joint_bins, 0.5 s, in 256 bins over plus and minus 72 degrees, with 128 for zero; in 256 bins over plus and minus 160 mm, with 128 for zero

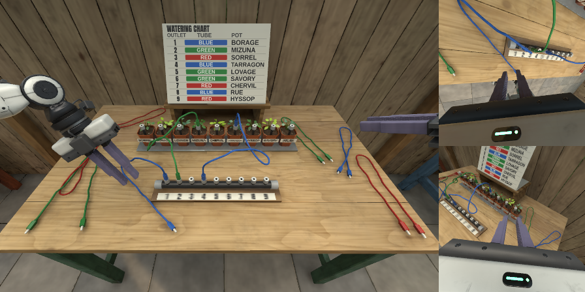R joints 41 98 -45 110 123 -33 -35, 514 -379 286, 70 45 -56, 54 -84 0, 24. L joints 98 59 -108 92 120 -75 45, 444 251 156, -16 -41 -90, 36 -87 34, 24. Torso joints 403. Base. Head 0 45. Camera 151 0 574, 70 0 -71, 0 -100 0

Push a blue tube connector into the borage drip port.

128 128 128 128 128 128 128 49 119 106 115 128 128 140 182 131 128 128 128 128 128 128
